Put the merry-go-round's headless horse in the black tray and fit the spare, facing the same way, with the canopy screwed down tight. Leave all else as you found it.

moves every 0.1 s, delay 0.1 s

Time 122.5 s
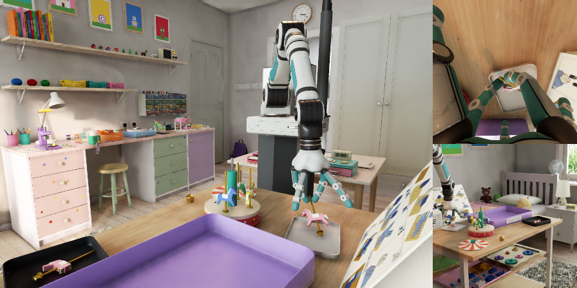C509 R570570438505600499496500400158t500381627i510497648m569594630r431595629l490497648e568442511

R499488485
R498495491500500501500
hold
R499501499
hold
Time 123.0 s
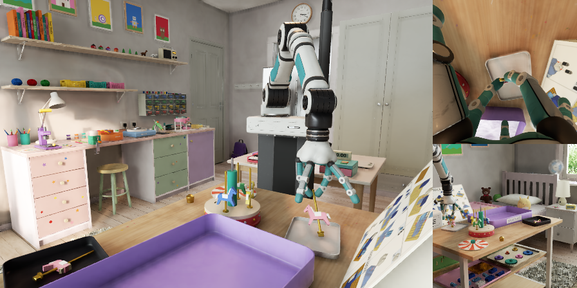C509 R570564432500600500496500400158t500381627i510497648m569594630r431595629l490497648e570443510

hold
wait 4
Rt500506506m496495505r503496504
Rt500521516m490487512r510486512
Rt500522515m489486512r511485512
Rt500529515m489485511r511485511
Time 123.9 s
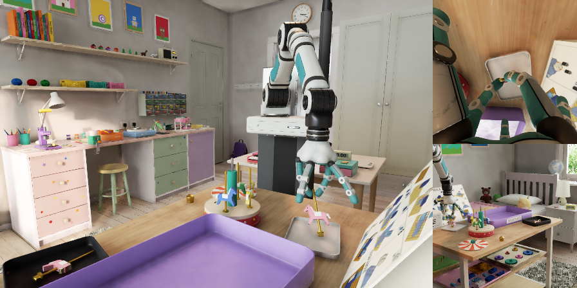C509 R570564432500600500496500400158t500389634i510497648m566590634r434591634l490497648e570443510

Rt500532512m488484509r512484509
Rt500534509m488484508r512484508
Rt500536504m488483507r512483507
Rt500537499m488483505r512483505
Rt500535496m488483504r512483504
